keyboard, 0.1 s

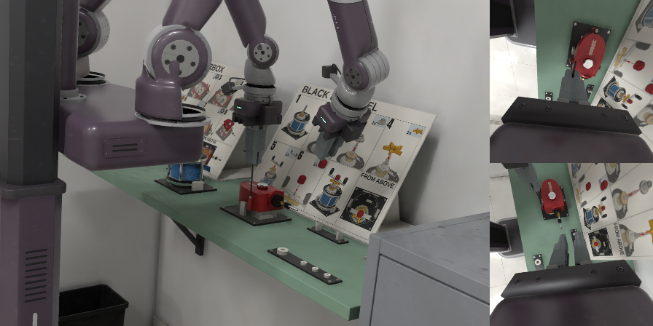R 187 320 1461, -17 79 58, 82 -22 53, 16. L 50 369 1556, 0 100 0, 80 0 60, 2. Base. Camera 511, 2 24 97, 100 -8 0

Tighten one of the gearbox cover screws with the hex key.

L> f1 e12 x2
